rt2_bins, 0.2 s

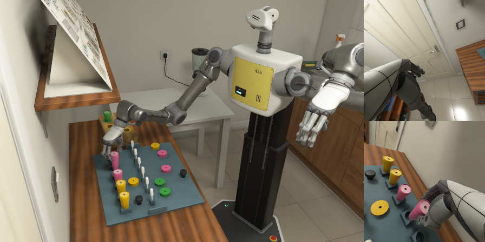R 694 -329 991, 1 0 -100, 99 11 1, 32, tips 15 27 134, 26 75 135, 7 74 135, -11 44 62. L 510 485 1426, 0 0 -100, -100 0 0, 104, tips 9 10 133, 25 -112 135, 7 -113 135, -11 -113 131. Base. Camera 1328 794 1901, -60 -63 -49, -73 68 2

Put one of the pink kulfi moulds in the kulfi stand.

0 111 105 145 128 128 119 214 128 128 128 128 128 128 128 128 128 128 128 128 128 128 128 128 128 128 0 128 128 128 128 128 128 128 128 128 128 128 128 128 128 128
